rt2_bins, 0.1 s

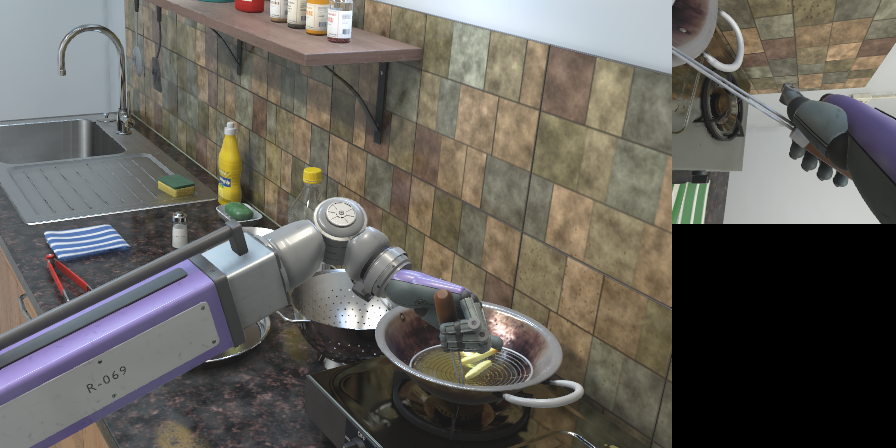R 567 293 286, 37 -64 -68, 93 28 25, 0, tips 54 100 78, 21 40 78, 5 38 78, -11 37 75, -27 37 71. Camera 612 -576 799, -21 91 -37, 97 25 6

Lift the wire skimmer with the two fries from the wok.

0 129 128 127 128 130 128 255 128 128 128 128 128 128 128 128 127 128 128 128 128 128 128
